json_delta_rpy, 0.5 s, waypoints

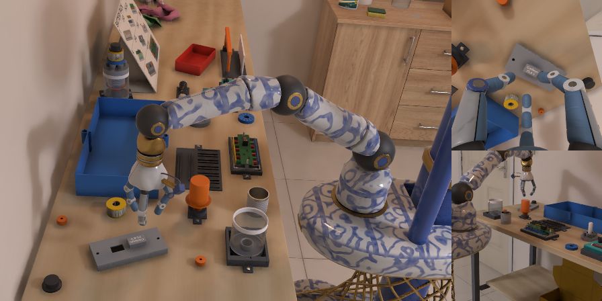R 651 195 117, 5 3 -100, 91 40 6, 45, tips 0 -31 147, 26 15 146, -27 15 147. Base. Camera 574 1213 994, -8 -83 -56, -100 3 9

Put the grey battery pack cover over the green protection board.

{"arm": {"position": {"x": 8.4, "y": 7.2, "z": -55.7}, "rotation": {"roll": -0.6, "pitch": 2.8, "yaw": -0.2}, "thumb": {"thumb_x": 0.0, "thumb_y": -0.1, "thumb_z": 0.0}, "index": {"index_x": -0.2, "index_y": -0.7, "index_z": -0.2}, "middle": {"middle_x": 0.1, "middle_y": 0.5, "middle_z": -0.1}}, "base": {"forward": 0.0, "left": 0.1, "turn_left": 0.0}}
